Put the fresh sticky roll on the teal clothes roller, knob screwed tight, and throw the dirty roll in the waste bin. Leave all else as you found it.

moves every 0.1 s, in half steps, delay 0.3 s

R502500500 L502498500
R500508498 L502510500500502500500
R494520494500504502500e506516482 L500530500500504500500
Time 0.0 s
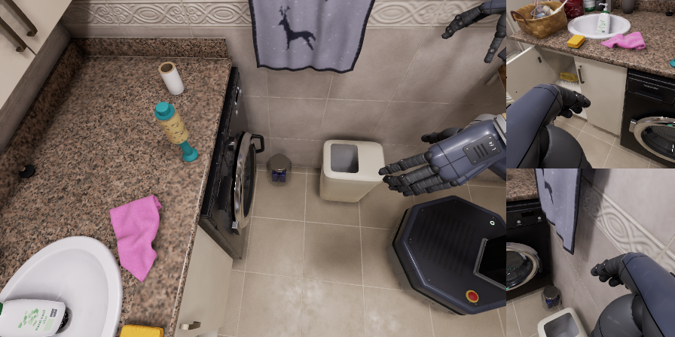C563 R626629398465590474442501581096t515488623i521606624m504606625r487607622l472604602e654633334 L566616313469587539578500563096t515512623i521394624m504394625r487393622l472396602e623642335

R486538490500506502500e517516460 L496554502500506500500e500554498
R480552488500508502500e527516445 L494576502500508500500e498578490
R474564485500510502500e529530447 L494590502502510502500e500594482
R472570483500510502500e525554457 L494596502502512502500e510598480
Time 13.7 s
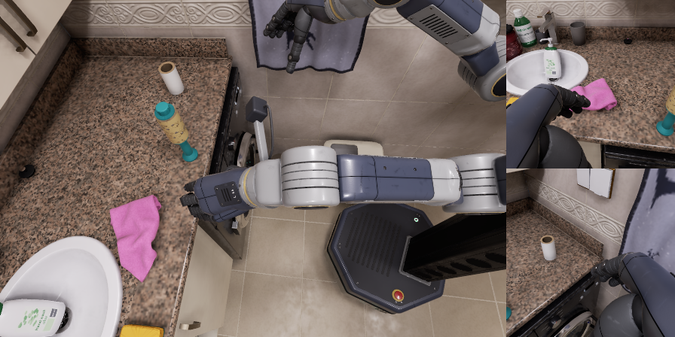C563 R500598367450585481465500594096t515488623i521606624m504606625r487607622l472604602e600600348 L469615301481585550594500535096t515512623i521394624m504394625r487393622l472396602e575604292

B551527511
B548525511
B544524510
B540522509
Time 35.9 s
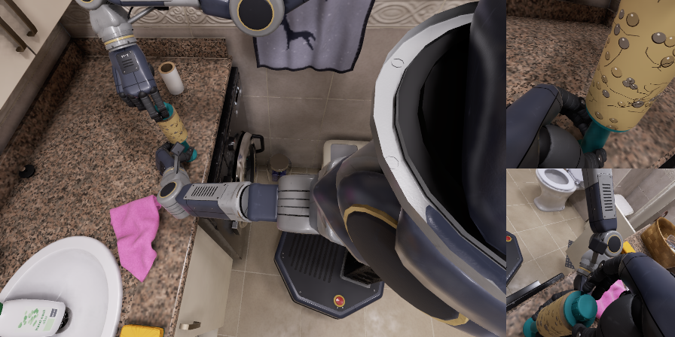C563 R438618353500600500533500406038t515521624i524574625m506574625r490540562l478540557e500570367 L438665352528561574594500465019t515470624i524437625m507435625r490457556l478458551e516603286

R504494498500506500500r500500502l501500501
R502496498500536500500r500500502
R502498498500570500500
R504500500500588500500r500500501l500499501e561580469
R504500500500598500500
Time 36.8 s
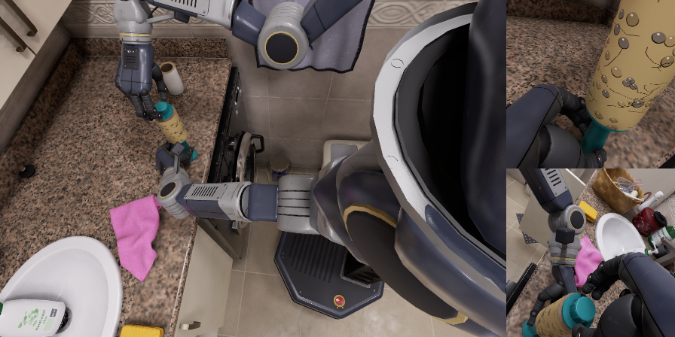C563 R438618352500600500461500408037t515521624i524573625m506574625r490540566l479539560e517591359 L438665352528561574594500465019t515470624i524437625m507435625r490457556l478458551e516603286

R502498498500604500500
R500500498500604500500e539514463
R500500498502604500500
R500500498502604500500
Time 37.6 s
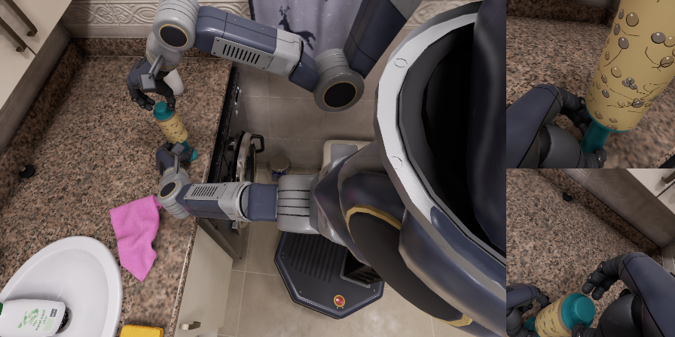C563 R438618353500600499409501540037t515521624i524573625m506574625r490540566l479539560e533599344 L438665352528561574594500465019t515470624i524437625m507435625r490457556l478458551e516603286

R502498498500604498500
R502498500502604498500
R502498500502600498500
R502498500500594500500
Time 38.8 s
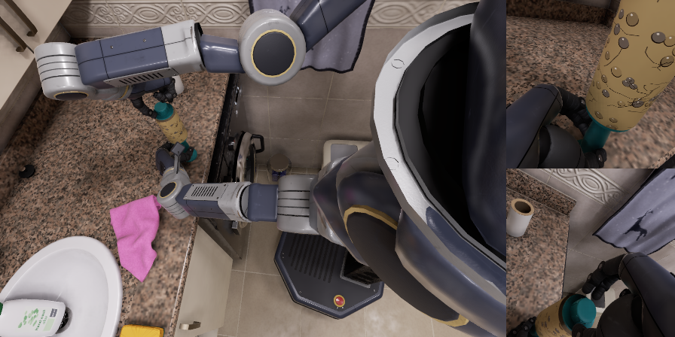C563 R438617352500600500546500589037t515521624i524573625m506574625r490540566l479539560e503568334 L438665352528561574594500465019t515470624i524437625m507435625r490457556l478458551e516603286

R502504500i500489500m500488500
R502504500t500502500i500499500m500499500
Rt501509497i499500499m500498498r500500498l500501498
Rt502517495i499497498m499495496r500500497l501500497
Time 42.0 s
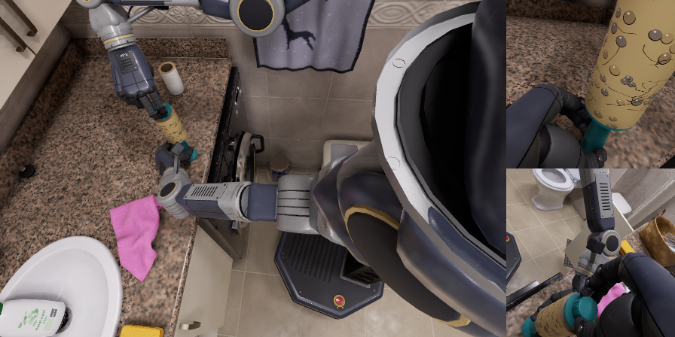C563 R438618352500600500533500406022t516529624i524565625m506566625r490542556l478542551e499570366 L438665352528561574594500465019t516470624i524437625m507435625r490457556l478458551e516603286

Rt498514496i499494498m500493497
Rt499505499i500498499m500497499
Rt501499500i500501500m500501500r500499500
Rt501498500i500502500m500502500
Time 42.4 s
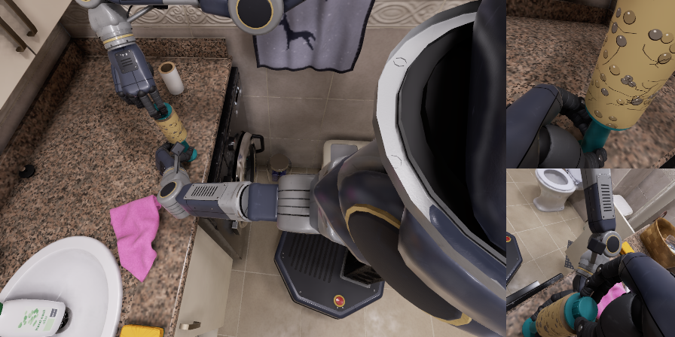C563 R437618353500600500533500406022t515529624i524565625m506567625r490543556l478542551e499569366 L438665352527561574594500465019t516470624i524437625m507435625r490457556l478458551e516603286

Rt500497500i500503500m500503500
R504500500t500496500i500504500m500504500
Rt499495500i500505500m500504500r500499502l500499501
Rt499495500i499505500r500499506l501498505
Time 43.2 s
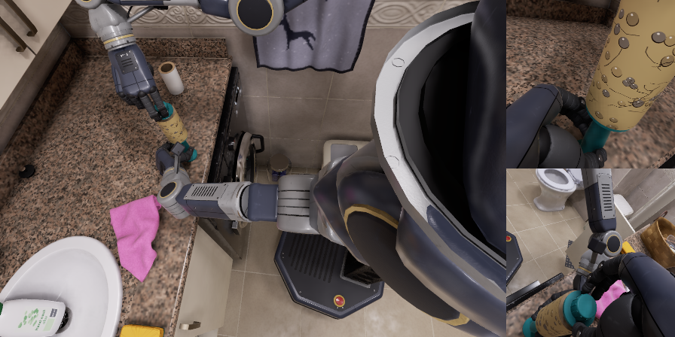C563 R438618353500600500533500406037t515521624i523574625m507573625r490541561l478540555e499570366 L438665352528561574594500465019t516470624i524437625m507435625r490457556l478458551e516603286

Rr500500502l500500502
R504496498r500500502
R504494498500504500500r500500502
R504496498500532500500r500500502
R502498498500566500500
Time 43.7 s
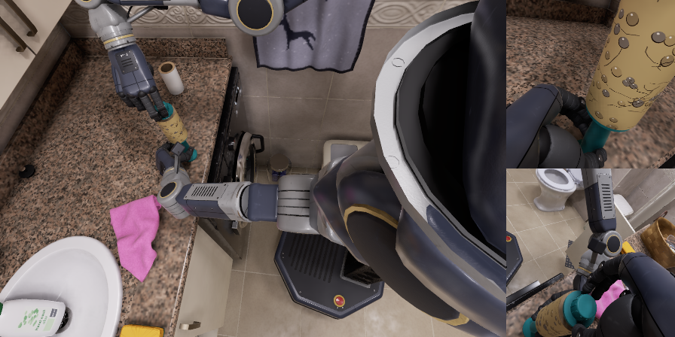C563 R438618353500600500533500406038t515521624i523573625m507573625r490541564l479539559e499570366 L438665352528561574594500465019t516470624i524437625m507435625r490457556l478458551e516603286

R504500500500588500500
R502498500500598500500e565576462
R502498500500602500500
R502500500500604500500
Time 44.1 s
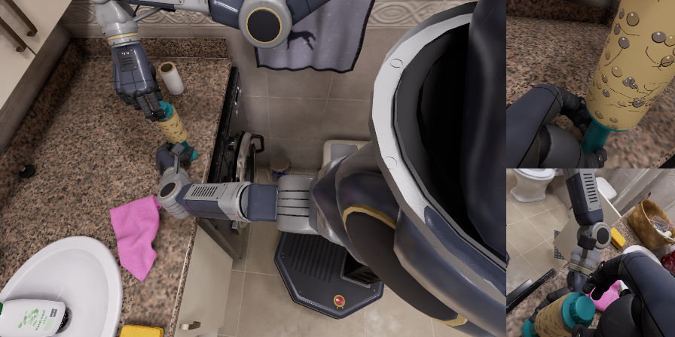C563 R438617352500600500500500400038t515521624i523573625m507573625r490541566l479539559e508583363 L438665352528561574594500465019t516470624i524437625m507435625r490457556l478458551e516603286

R502500498502604500500
R502498498502604500500
R502498498500604500500
R500498498500604502500e541516463
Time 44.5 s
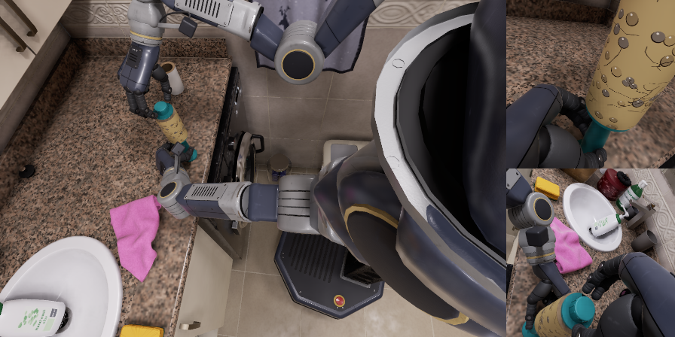C563 R438617353500600500437500422038t515521624i523573625m507573625r490541566l479539559e520593356 L438665352528562574594500465019t516470624i524437625m507435625r490457556l478458551e516603286

R500498498502604500500 Lt500472489m498514495
R500500498502604500500
R500500498500604500500
R500500498500604500500
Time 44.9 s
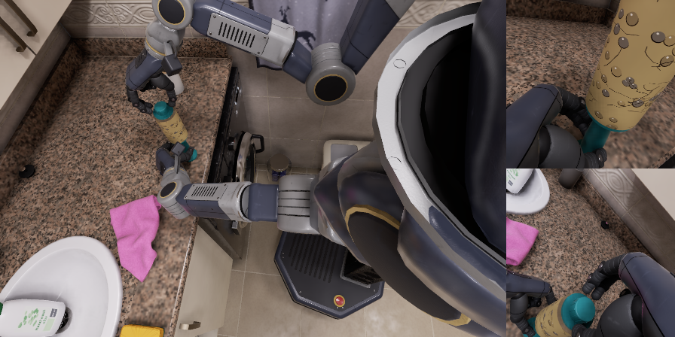C563 R438617353500600499400500500038t515521624i523573625m507573625r490541566l479539559e533600347 L438665352528562574594500465019t516470624i524437625m507435625r490457556l478458551e516603286

R500498498502604498500
R500498498502604498500
R500498498502604498500
R500498500500604498500
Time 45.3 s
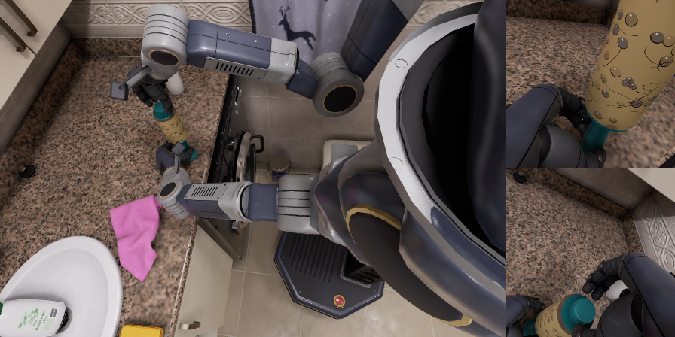C563 R438618353500600499430501571038t515521624i523573625m507573625r490541566l479539559e528595339 L438665352528561574594500465019t515470624i524437625m505435625r490457556l478458551e516603286

R502498500500602498500
R502498500500594500500
R502496502502580500500
R502496502500546500500
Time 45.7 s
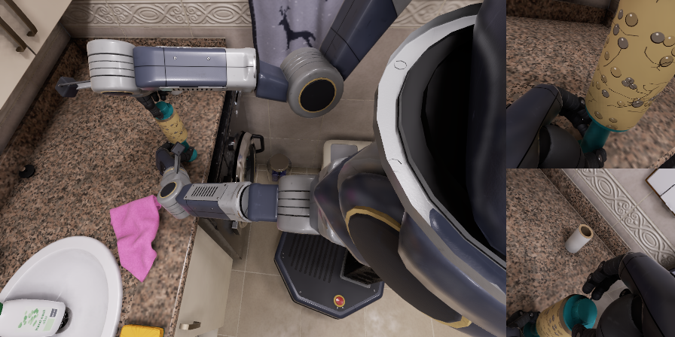C563 R438618352500600499491501600038t515521624i523573625m507573625r490541566l479539559e517584333 L438665352528561574594500465019t515470624i524437625m505435625r490457556l478458551e516603286

R504498500500514500500
hold
Lt501471488m500514495
Rt500504500i500497500m500495500
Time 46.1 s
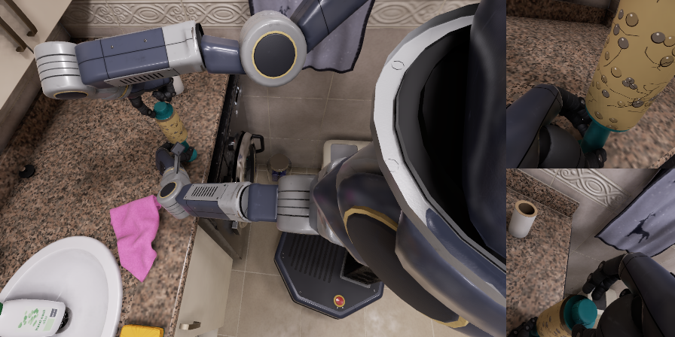C563 R438617352500600500546500589038t515521624i523573625m507573625r490541566l479539559e503568334 L438665352528561574594500465019t515470624i524437625m505435625r490457556l478458551e516603286

R502502500t500511500i500490500m500488500
Ri500490500
R502502500t500508500i500491500m500495500
R502504500t500503499i500502500m499498498r500500499
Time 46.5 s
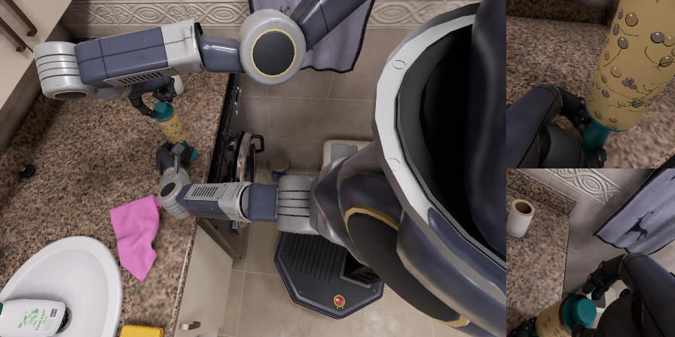C563 R438617352500600500546500589034t515522624i523572625m507571625r490541566l479539559e503568334 L438665352528561574594500465019t515470624i524437625m506435625r490457556l478458551e516603286

Rt501511497i500500499m499495497r500500497l500501498
Rt502518494i499496498m499491496l501500497
Ri499494498r500500497l501501497
R504502500500492500500t501518495i499492498m500488496r500500497l501501498
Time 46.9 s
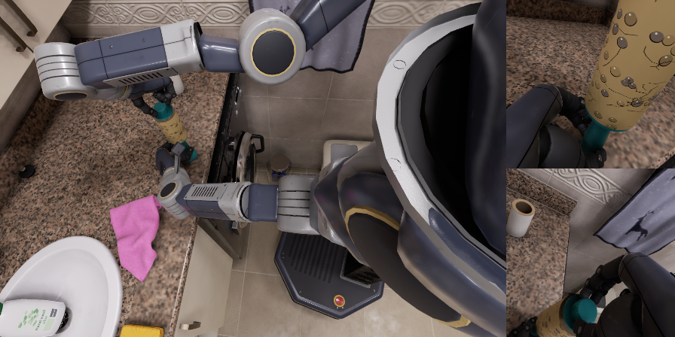C563 R438618352500600500546500589025t515526625i524566625m506567625r490541566l479539559e503567334 L438665352528561574594500465019t515470624i524437625m506435625r490457556l478458551e516603286

R504502500500462500500l500500498
R504502502500432500500r500500497l500500498
R504502502500412500500l500500498e574584492
R504502500500402500500r500500497l500501498
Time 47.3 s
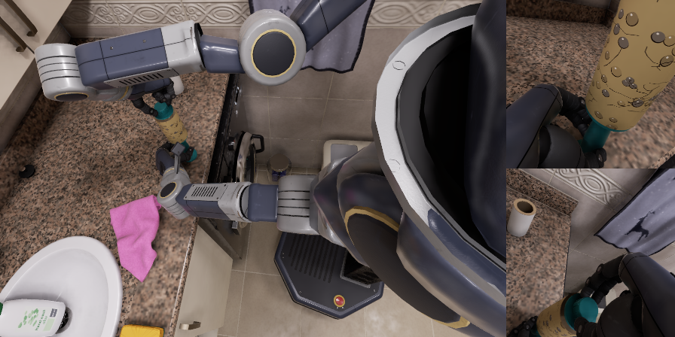C563 R438618352500600500541500591022t516528624i523566625m506566625r490541562l479540556e506572333 L438665352528561574594500465019t515470624i524437625m506435625r490457556l478458551e516603286

R504502502500396500500
R504502502500394500500t499518494r500501498l500501498
R504502502500394500500
R502502504500394500500
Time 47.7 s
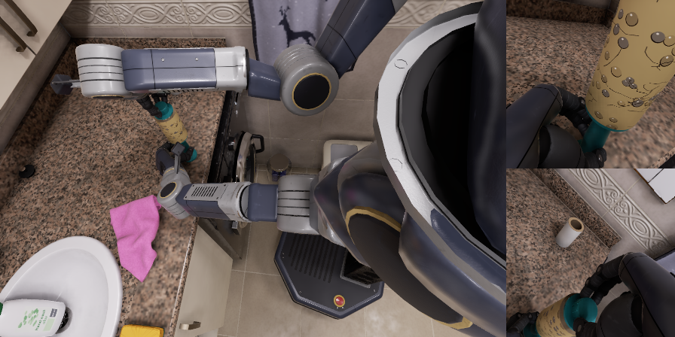C563 R438618352500600500475500597022t517528624i523565625m506565625r491540559l479541553e523589334 L438665352528561574594500465019t516470624i524437625m506435625r490457556l478458551e516603286

R502502504500394500500r499501499l500501499
R502502504500394502500
R502502504500394502500
R502502504500394502500t498518495m500490497r500501499
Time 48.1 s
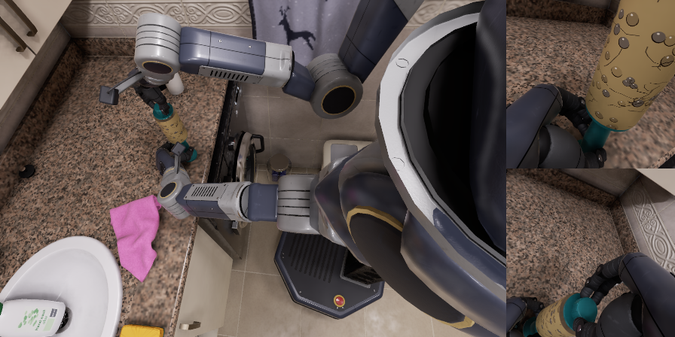C563 R438618352501600500413501550022t517528624i523565625m506565625r491541557l478541552e533599343 L438665352527561574594500465019t516470624i524437625m506435625r490457556l478458551e516603286

R502502502498394500500
R500502502498396500500e445474529
R500502504498394500500
R500502502498394500500
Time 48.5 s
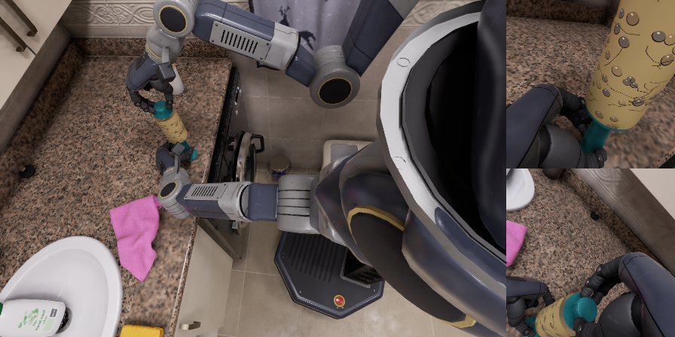C563 R438618352500600501404501473022t517528624i524565625m506565625r490542556l478542551e529599351 L438665352527562574594500465019t516470624i524437625m506435625r490457556l478458551e516603286

R500502502500394500500 Lt499472489i497516494
R500502502500394500500t497518494
R502502502498402500500
R502502502498412500500
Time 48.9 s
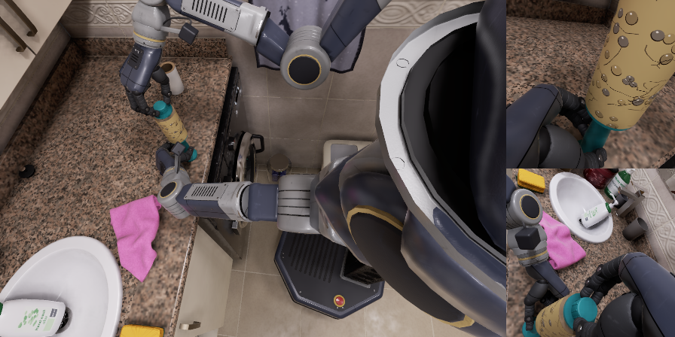C563 R438618352500600500451501413022t517528624i524565625m506565625r490543556l478542551e514589359 L438665352527561574594500465019t516470624i524437625m506435625r490457556l478458551e516603286

R502502502500422500500
R502502502500452500500
hold
hold
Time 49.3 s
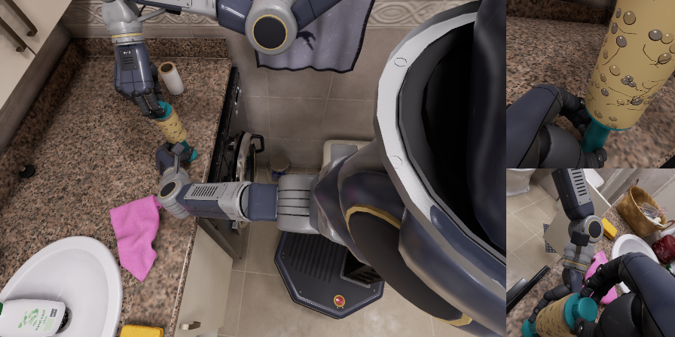C563 R438617352500600500520500402022t515528624i524565625m506566625r490543556l478542551e501572366 L438665352527561574594500465019t516470624i523437625m506435625r490457556l478458551e516603286

hold
Rt499509498i500497499m500494498
Rt501500500i500499500m500499500
Rt500498500i500502500m500501500
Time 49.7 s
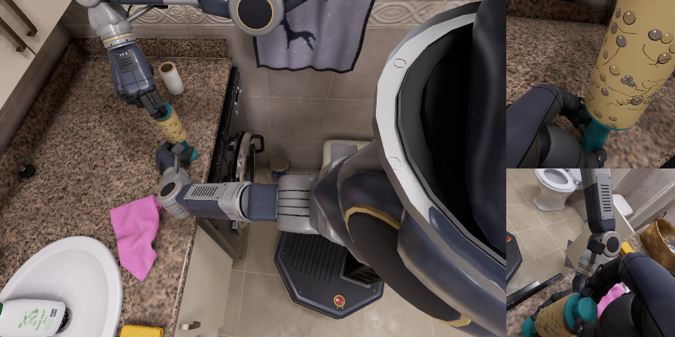C563 R438617353500600500533500406024t516527624i524566625m507566626r490543556l478542551e499570366 L438665352527561574594500465019t516470624i523437625m506435625r490457556l478458551e516603286

Rt499497500i500503500m500503500
Rt499497500i500504500m500504500
Rt499496500i500505500m500507500r500499502l500499501
Rt500496500i499506500r500497503l501498505
Rm500503499r500498506l500499503
Ri500501500r500499504l501498505
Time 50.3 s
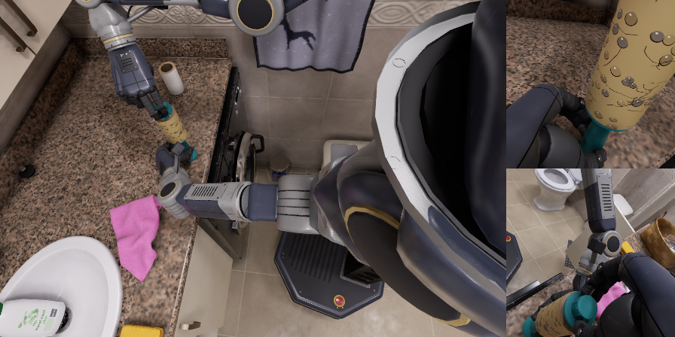C563 R438618353500600500533500406032t515524624i524570625m507571626r490542556l478542551e499570366 L438665352528561574594500465019t515470624i523437625m506435625r490457556l478458551e516603286

Rm500499500l500499504
Rr500500502
R504498498r500500502
R504496498r500500502l501500501
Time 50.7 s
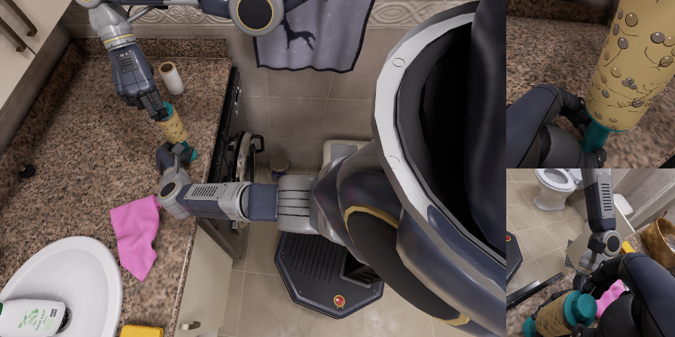C563 R437618353500600500533500406038t515521624i523574625m507574625r490540562l479540556e499570366 L438665352528561574594500465019t515470624i523437625m506435625r490457556l478458551e516603286

R504494498r500500502l501500501
R502494498500518500500r500500502
R502498498500554500500r500500502
R504500500500580500500
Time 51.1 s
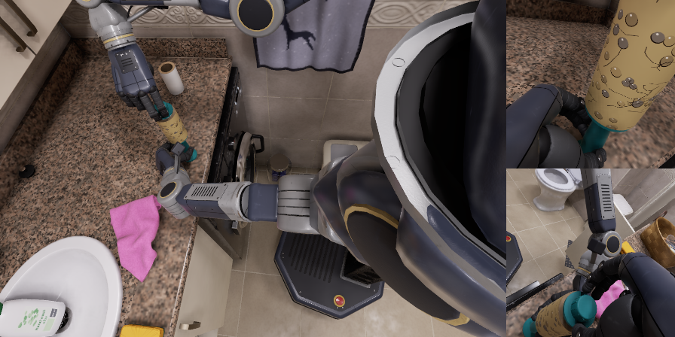C563 R438617353500600500533500406037t515521624i524573625m507573625r490540564l479539559e500570366 L438665352528561574594500465019t515470624i523437625m506435625r490457556l478458551e516603286

R504500500500594500500e563578463
R502500500500600500500
R502500500500604500500
R502498500500604500500
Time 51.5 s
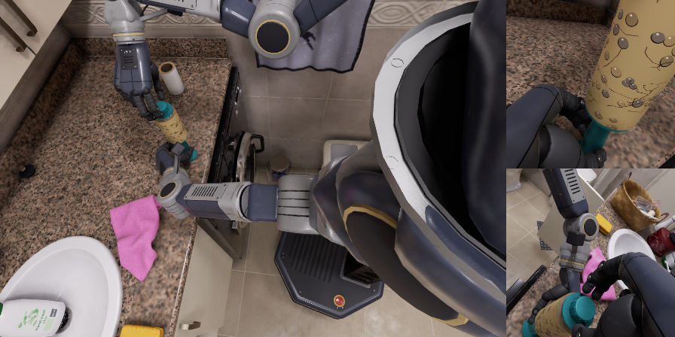C563 R438617352500600500489500401037t515521624i524573625m507573625r490540566l479539559e507581364 L438665352528561574594500465019t515470624i523437625m506435625r490457556l478458551e516603286

R502498498500604500500 Lt498472489
R502498498500604500500
R500498498500604500500
R500500498502604500500e529508463
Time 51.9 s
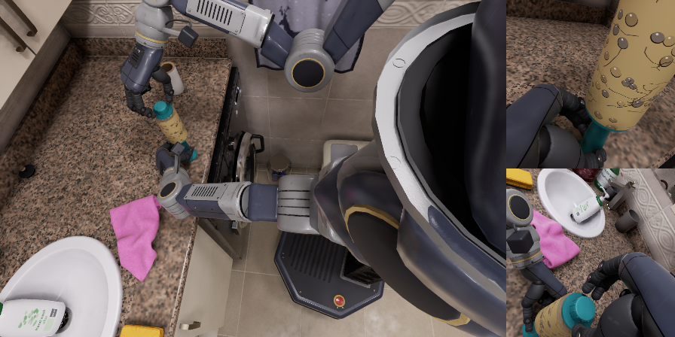C563 R438617353500600500416500446037t515521624i524573625m507573625r490540566l479539559e526597353 L438665352528561574594500465019t515470624i523437625m506435625r490457556l478458551e516603286

R500500498502604500500
R500500498502604500500
R500500498500604500500
R500498498500604500500
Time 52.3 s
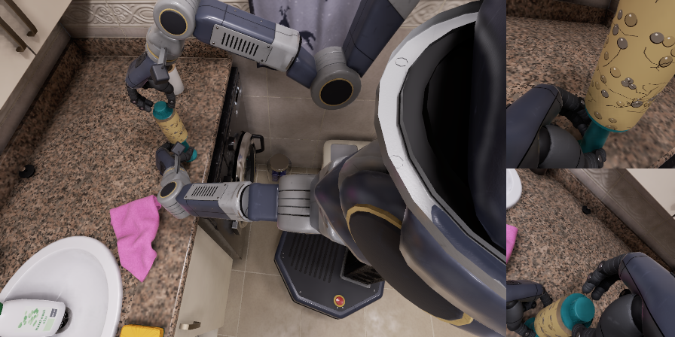C563 R438617353500600499402500522037t515521624i524573625m507573625r490540566l479539559e534600346 L438665352528561574594500465019t515470624i523437625m506435625r490457556l478458551e516603286

R500498498502604498500
R500498498502604498500
R502500500500606498500
R502498500500604498500
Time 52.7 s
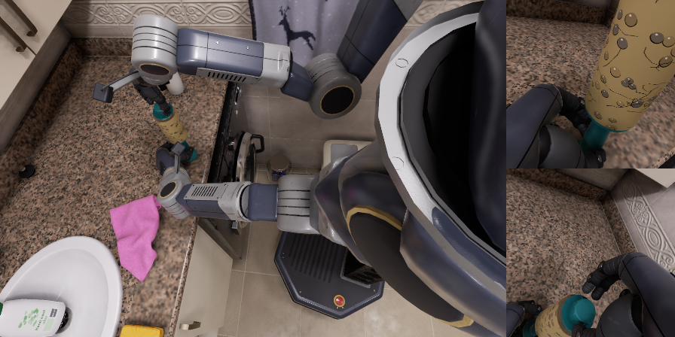C563 R438617353499600499446500584037t515521624i524573625m507573625r490540566l479539559e527593337 L438665352528561574594500465019t515470624i523437625m506435625r490457556l478458551e516603286

R502496500500596498500
R502498502500588498500
R502498502500560500500
R502496500500526500500
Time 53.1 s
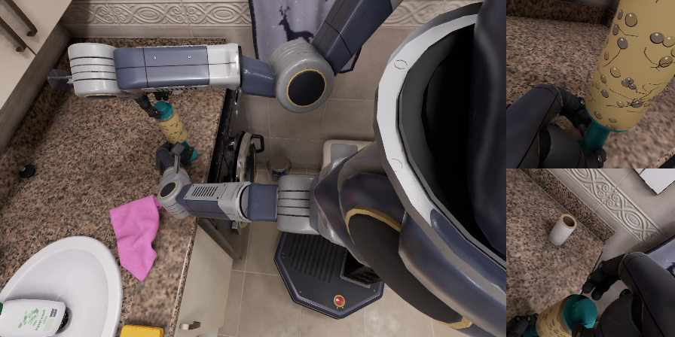C563 R438617352500600500520500598037t515521624i524573625m507573625r490540566l479539559e510576332 L438665352528561574594500465019t515470624i523437625m506435625r490457556l478458551e516603286

hold
hold
hold
hold
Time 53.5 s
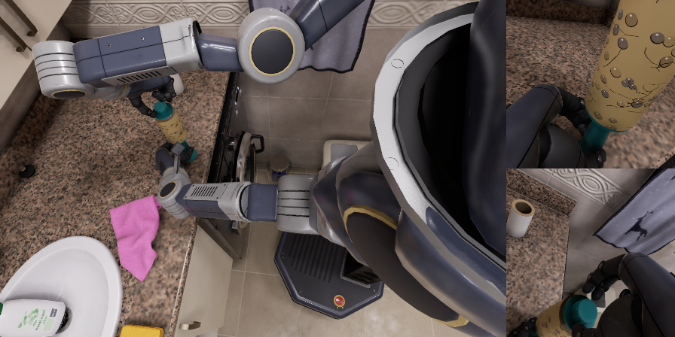C563 R438617352500600500547500588037t515521624i524573625m507573625r490540566l479539559e503567334 L438665352528561574594500465019t515470624i523437625m506435625r490457556l478458551e516603286

R504502500t500505501i500496501m500494500
R504504500t500511501i500489501m500488500
R502504498t500511500i500489500
R502502498t500504499i500498499m500498499
Rt501510496i499499498m499496497r500500498l500500499
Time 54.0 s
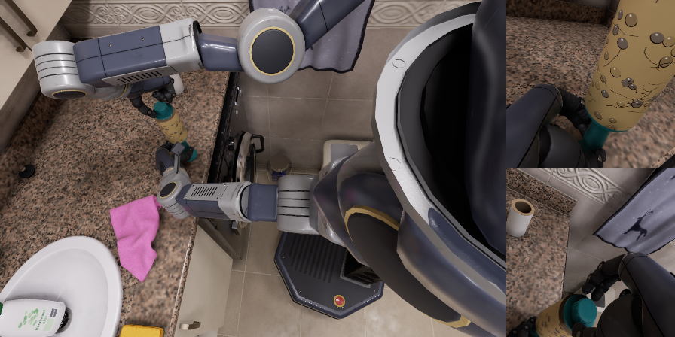C563 R438617352500600500546500589029t515525625i524569626m507568626r490540566l479539559e503567334 L438665352528561574594500465019t515470624i523437625m506435625r490457556l478458551e516603286

Rt501517494i499495498m499492496r500500497l500500497
Rt501519494i499492498m499490496
R502500502500494500500t501515496i499493499r500500497
R504500502500464500500t500511497i499495499m500492497r500500497l501501498
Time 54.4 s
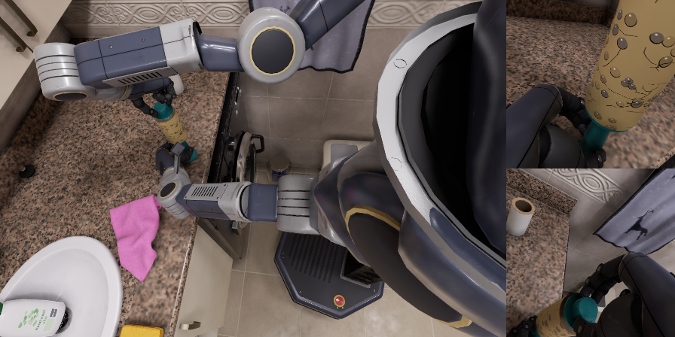C563 R438618352500600500546500589023t516529624i524566625m506567625r490540564l479539558e503567334 L438665352528561574594500465019t515470624i523437625m506435625r490457556l478458551e516603286

R504500500500434502500l501501498
R504500500500414502500t500514496i499494498m500492497r500500497l501501498e574586488
R504500502500402500500t500516495i499493498m500491497l500500498
R504500502500396500500t500518495m500490497r500501497l500500498
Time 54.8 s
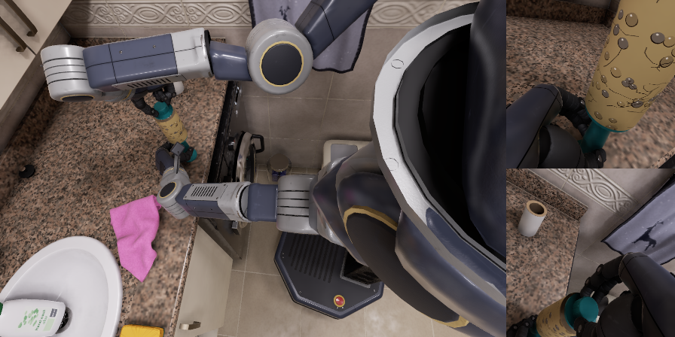C563 R438618352500600500522500597023t516528624i524566625m506566625r490540561l479540555e510576332 L438665352528561574594500465019t515470624i523437625m506435625r490457556l478458551e516603286

R502500502500396500500i499493498l500500498
R502500502500396500500l500501498
R502500504500394502500r499501499
R502500504500394502500
